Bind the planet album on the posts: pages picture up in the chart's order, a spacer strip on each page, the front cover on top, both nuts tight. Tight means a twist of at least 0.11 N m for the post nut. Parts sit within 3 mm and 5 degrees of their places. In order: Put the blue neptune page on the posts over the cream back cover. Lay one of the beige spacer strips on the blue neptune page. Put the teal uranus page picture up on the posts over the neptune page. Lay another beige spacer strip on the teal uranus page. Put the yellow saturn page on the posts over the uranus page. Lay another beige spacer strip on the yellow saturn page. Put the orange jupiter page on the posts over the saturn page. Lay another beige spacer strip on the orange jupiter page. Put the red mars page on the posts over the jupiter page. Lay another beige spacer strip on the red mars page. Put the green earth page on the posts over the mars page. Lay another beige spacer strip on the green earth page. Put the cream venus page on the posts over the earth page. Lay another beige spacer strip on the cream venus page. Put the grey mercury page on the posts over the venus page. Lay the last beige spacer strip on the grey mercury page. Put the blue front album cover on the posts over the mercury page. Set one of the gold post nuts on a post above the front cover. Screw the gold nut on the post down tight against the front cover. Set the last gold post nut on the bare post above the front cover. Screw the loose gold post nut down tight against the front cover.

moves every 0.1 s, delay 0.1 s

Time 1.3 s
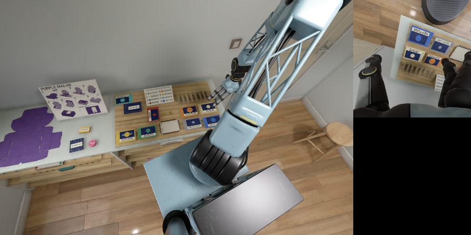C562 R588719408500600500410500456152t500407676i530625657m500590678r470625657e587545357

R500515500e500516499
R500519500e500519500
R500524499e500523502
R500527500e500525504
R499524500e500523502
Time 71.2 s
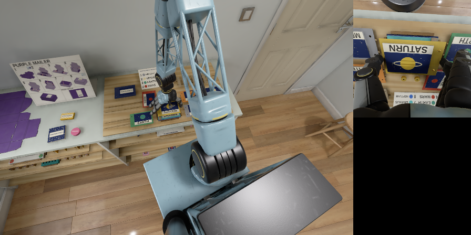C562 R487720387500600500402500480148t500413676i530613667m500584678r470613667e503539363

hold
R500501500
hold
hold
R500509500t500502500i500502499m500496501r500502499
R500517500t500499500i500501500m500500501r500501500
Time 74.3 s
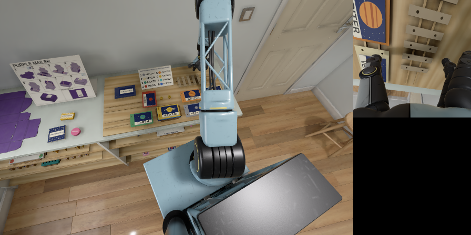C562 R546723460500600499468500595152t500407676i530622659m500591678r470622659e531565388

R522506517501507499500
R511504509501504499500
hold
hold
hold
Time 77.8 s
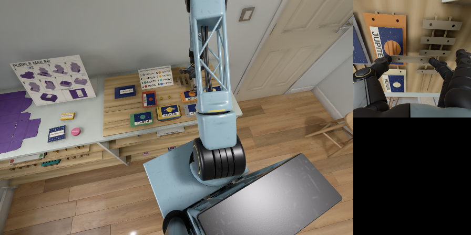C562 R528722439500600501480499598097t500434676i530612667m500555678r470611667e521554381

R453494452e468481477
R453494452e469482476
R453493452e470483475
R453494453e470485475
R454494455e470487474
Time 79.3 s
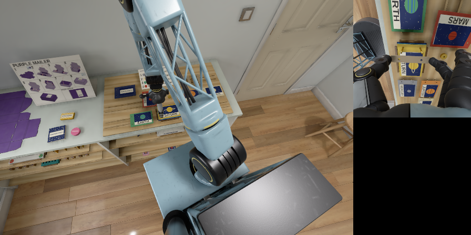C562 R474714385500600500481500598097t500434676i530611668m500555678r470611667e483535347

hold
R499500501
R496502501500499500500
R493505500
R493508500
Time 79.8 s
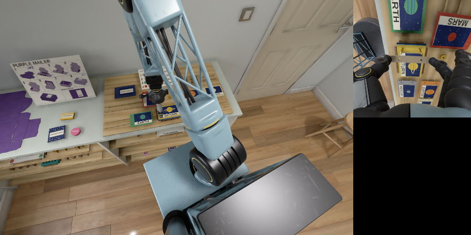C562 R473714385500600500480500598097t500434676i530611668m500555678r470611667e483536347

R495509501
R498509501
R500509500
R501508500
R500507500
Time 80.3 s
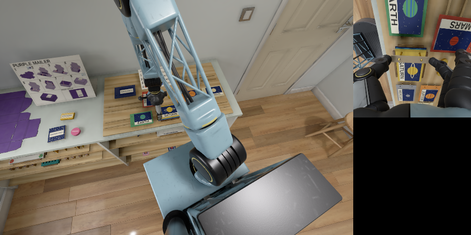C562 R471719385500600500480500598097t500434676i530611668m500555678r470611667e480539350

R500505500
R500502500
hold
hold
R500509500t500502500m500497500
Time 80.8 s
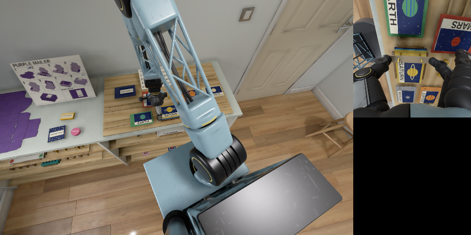C562 R471721385500600500480500598097t500434676i530611668m500555678r470611667e480541352

R500517500t500499500m500499500
R500520500m500501500
R500515500t500499500
R500508500t500499500m500501500
R501501500m500502500
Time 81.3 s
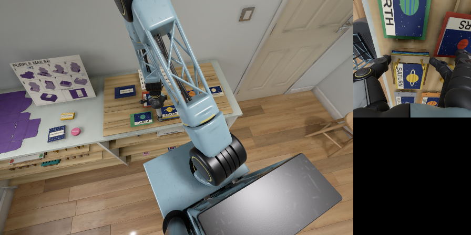C562 R471728385500600500480500598100t500433676i530611668m500556678r470611667e479546358

R501495500t500495500i500501499m500506500r500501499
R502491500500501500500t500493500i500507495m500511500r500507495
R510490505500509500500t500491500i500510492m500513500r500510493
R521490512500518500500t500491500i500510492m500512500r500509493
R532491520500526500500t500491500i500507494m500511500r500507494
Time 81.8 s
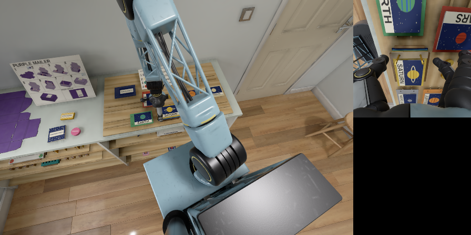C562 R474725386500600500488500599120t500425676i530618663m500568678r470618662e481545357

R539493525500531500500t500489500i500505496m500511500
R543495529500535500500t500489500m500511500r500503498
R547496532500536500500t500492501m500511500r500502499
R550497534500537500500m500509500e514506514
R550499535501537500500t500497500e511509515
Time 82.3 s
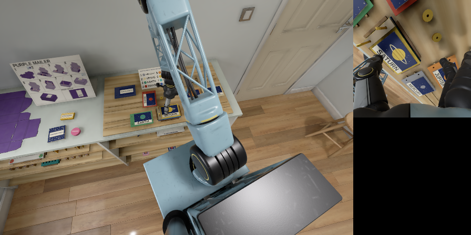C562 R496722401500600500547500588152t500410676i530624657m500587678r470625657e490543361

R547502535501537500500t500497499
R544504534501536500500
R539505530500534500500
R534506526500530500500
R525506519501524499500
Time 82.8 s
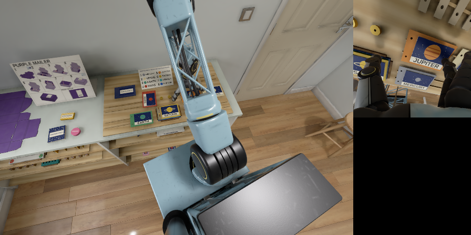C562 R519724418499600499591501540152t500407676i530624657m500590678r470625657e495550370

R518506513501517499500
R508503507501509500500
hold
R500500500
hold
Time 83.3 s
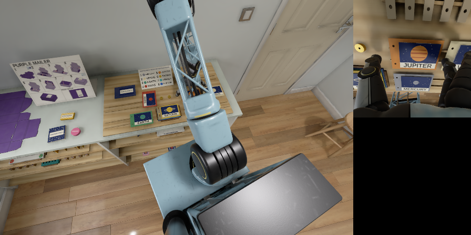C562 R525726423499600500598501520152t500407676i530624657m500590678r470625657e495555375

hold
R500504499
R500509498
R500512499
R500511500
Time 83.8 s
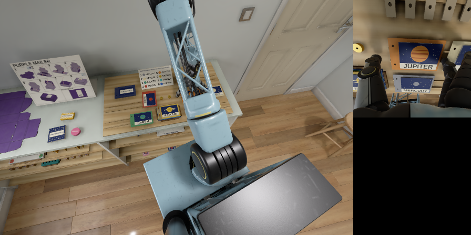C562 R525728422500600500598500520152t500407676i530624657m500590678r470625657e496556376

R497507499
R495504499
R494501499
R495500499
R498497499m500497501
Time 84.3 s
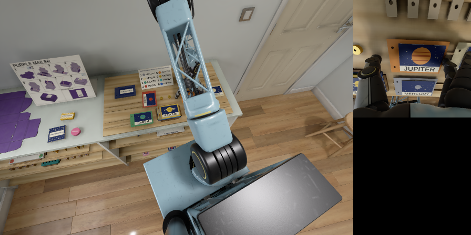C562 R523731422500600500598500520152t500407676i530624657m500593677r470625657e496559377

R501496500
R505498501
R507503502
R506507501m500501500
R502509500
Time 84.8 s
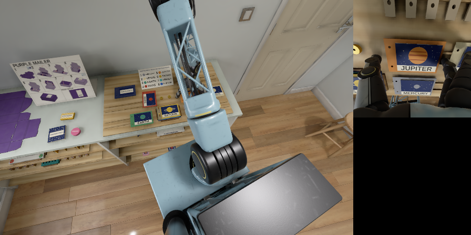C562 R525731422499600500598500520152t500407676i530624657m500590678r470625657e497559378

R500506500
Rm500499500
hold
hold
R500501500500500499500t500504500m500496500
Rt500506500m500492500
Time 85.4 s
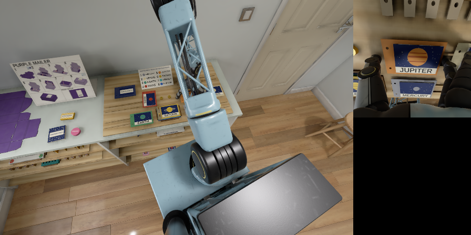C562 R525733422499600500598501520152t500407675i530624657m500591678r470625657e498560379

Rm500494501
Rt500507501m500494501
R501500500t500507501m500494500
R501498500
R501495500t500503501m500497501
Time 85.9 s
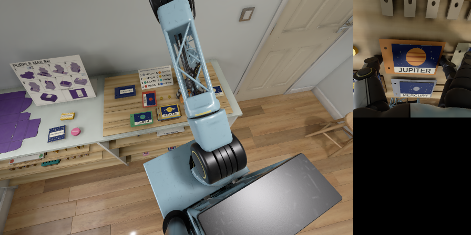C562 R525733422500600500598500520149t500412675i530624657m500584678r470625657e497560379

R499492499t500503502i500496503m500494503r500497502
R493486493i500494505r500495504
R486481485t500505502i500492506m500492502r500495505
R479477477i500492506r500492506
R474475472i500493505r500494505
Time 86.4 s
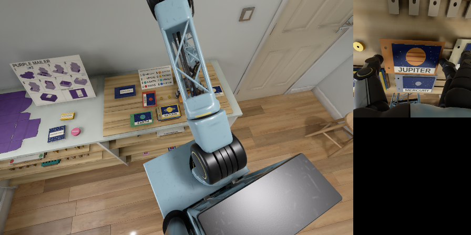C562 R523727419500600500598500520148t500412676i530619662m500583678r470621661e494555374

R469475467r500498501e479475466
R466477464e478476463
R464480462i500498501e479478463
R464483462e480480463
R466487463e482484467
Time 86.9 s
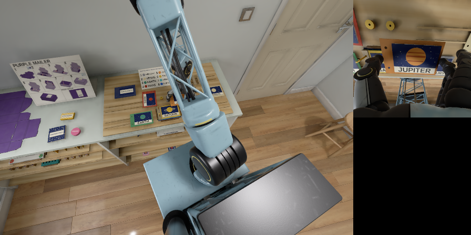C562 R506715402500600501598499520147t500413676i530612667m500583678r470611668e485541356

R469492465e485488471
R474498470499500501500e488493480
R478504475e491498488
R484508481
R490509487
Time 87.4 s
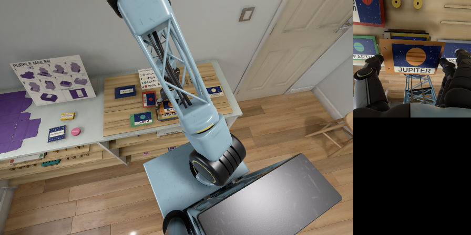C562 R491712385500600500598500520147t500413676i530611667m500583678r470611668e478535343

R496506493
hold
R500500500
hold
hold
R499501504
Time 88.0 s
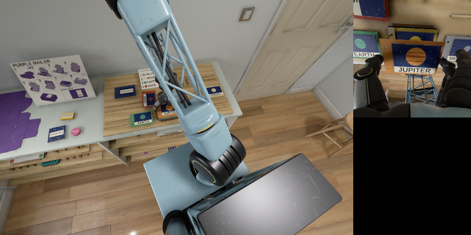C562 R488714381500600500598500520147t500413676i530611667m500583678r470611668e477536343

R498502508
R498505512
R498507514
R499508510
R499508504
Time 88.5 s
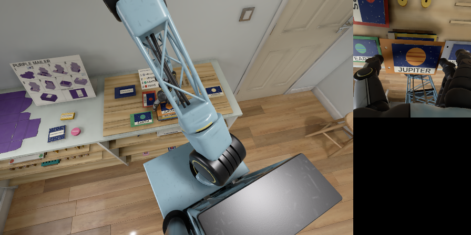C562 R487716386500600500598500520147t500413676i530611667m500583678r470611668e475539346

R500507500501499500500
R500507499
R500508500
R500507500
R500504500
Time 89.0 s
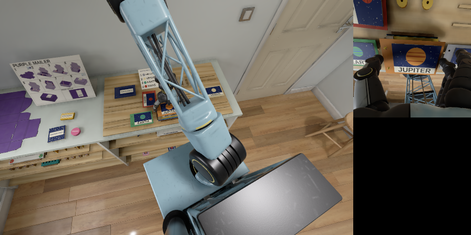C562 R487720387500600500598500521147t500413676i530611667m500583678r470611668e476542350

hold
hold
R500507500t500503501m500494502r500505497
R501515500t500501500m500498500r500502499
R501517500t500499500m500501500r500499500
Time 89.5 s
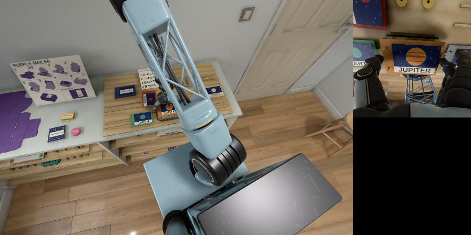C562 R487722387500600501598500521147t500413676i530611667m500583678r470612668e477543352

R500513500
R500505500t500499500m500501500r500497502
R500498500i500501499m500501500r500498502
R500492500t500496500i500504497m500505500r500501500
R499487501i500509494m500506500r500509493
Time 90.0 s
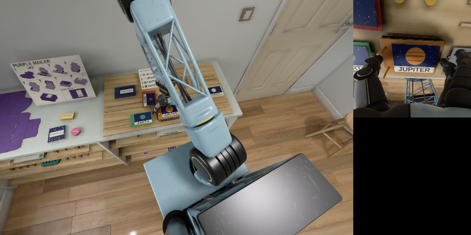C562 R487727387500600501598500521151t500411675i530611667m500585678r470610668e479546357

R496478510500496500500i500510493
R492471520500491500500i500508494m500501501r500506496
R494468531499486500500t500500501i500505496r500505496
R500471540500482500500i500504497r500505495
R512479549500478500500r500507494
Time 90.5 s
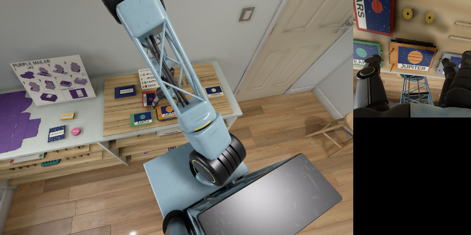C562 R485715394499600500595501533152t500407675i530622659m500591678r470617663e474541347

R522487552500474499500
R532496553500472499500
R537503552500470500500r500501499
R541508549500470500500e535516539
R543511546500470500500e536517537
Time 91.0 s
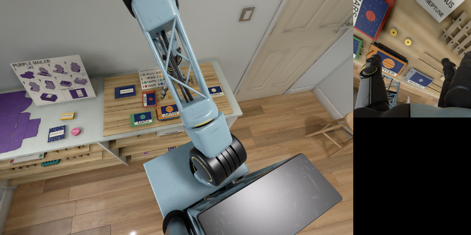C562 R500710423500600499564500577152t500407676i530625657m500591678r470624657e488546363

R544513545501469500500e540518536
R548515545501468500500e544521536
R550517544501470500500e546523535
R550518543501472500500e546525532
R548518541501475501500e543527529
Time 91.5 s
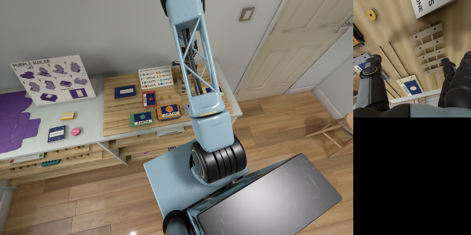C562 R522717445500600499518501598152t500407676i530625657m500591678r470625657e506555378

R546517539501479501500e540528525
R539515533501484500500e534525520
R529512524501489500500
R517507514501494500500
hold
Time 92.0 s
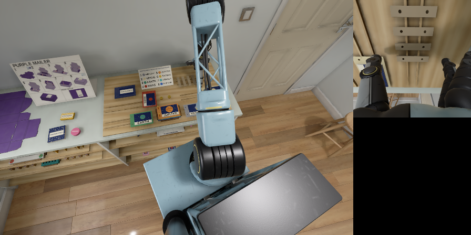C562 R544725463500600499482501598152t500407676i530625657m500591678r470625657e525569390

hold
hold
R500503500t500501500m500499500
R500508500t500504500m500496500
R500510500t500507500m500492500
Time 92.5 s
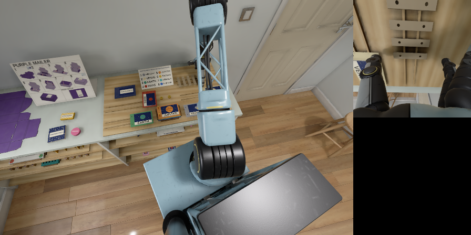C562 R545726465500600500481500598152t500407676i530625657m500590678r470625657e527570391

R500510500t500509499m500491499
R500509500t500510499m500490499
R500508500t500509499m500490499
R500506500t500508500m500490500
R500504500t500507500m500490500
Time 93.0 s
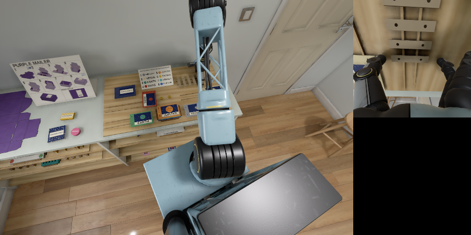C562 R545731465500600500481500598131t500421676i530625657m500575678r470625657e527573393

Rt500507500m500490500
Rt500509500m500488500
Rt500510500m500486501
Rt500510500m500487501
Rt500509500m500493500
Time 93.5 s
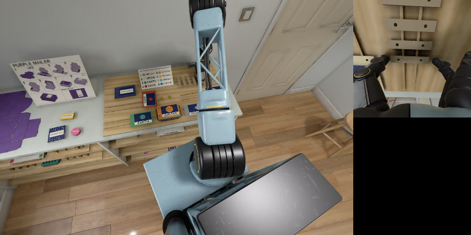C562 R545732465500600500481500598110t500429676i530625657m500563677r470625657e527574393

Rt500509500m500494500
Rt500509500m500495500
Rt500503501m500498501
R499501499t500500501i500498501m500494501r500497502
R499500499i500496504r500494505
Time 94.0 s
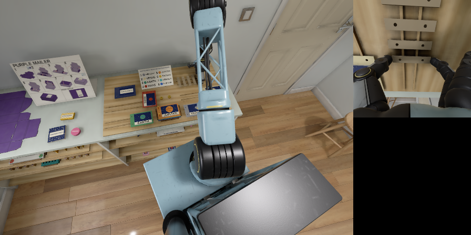C562 R545732465500600500481500598098t500436675i530625657m500558678r470625657e527574393

R499497499t500502500i500495505m500492500r500493506
R499493498t500503500i500492506r500493505
R494489492t500504500i500495504r500493505
R487487483r500494504
R478486474r500496503
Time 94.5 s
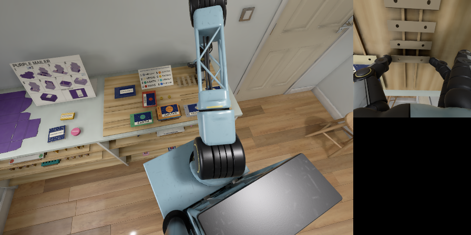C562 R544729463500600500481500598097t500435676i530613666m500555678r470615665e526571391

R472487467
R467488462
R463489457
R459490453
R457492451
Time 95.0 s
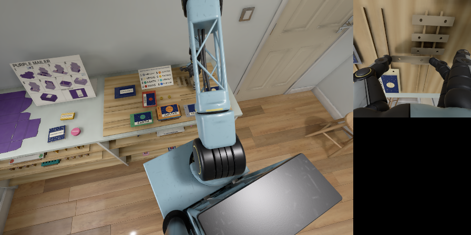C562 R529723446500600501481499598097t500435676i530613667m500555678r470611667e518557382

R456493450
R455493450e468480474
R455492450
R455493450
R457494451
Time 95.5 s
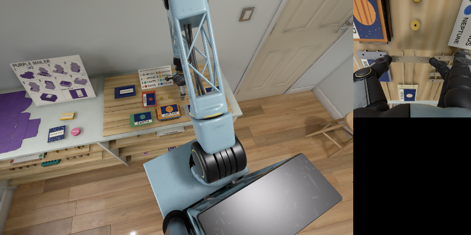C562 R506719420500600501481499598097t500435676i530613667m500555678r470611668e503545369

R458494452
R459494455
R462494458
R468495464
R473496470
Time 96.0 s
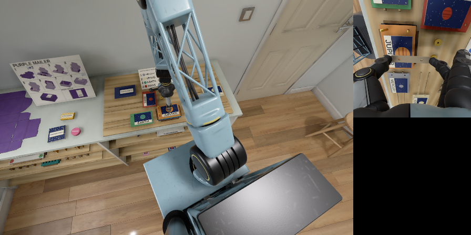C562 R484715395500600501481499598097t500435676i530613667m500555678r470611668e489538354

R480496478499499500500
R486497484
R493499492
hold
hold
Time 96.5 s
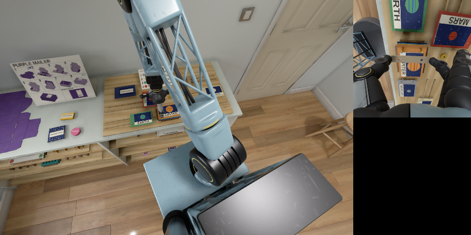C562 R474714384500600500480500598097t500435676i530613667m500555678r470611668e482535347

R500500500
hold
R496502500
R493505501
R492508501
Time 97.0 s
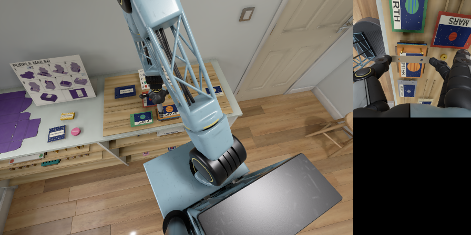C562 R473714384500600500480500598097t500435676i530613667m500555678r470611668e482536347

R495509500
R498509500
R500509500
R500508500
R500507500
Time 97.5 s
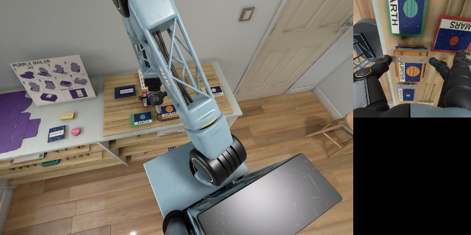C562 R471719384500600500480500598097t500435676i530613667m500555678r470611668e479539350

R500504500
hold
R500500500
hold
R500501500t500503500i500503498m500496500
R500507500t500501500i500501499m500499500
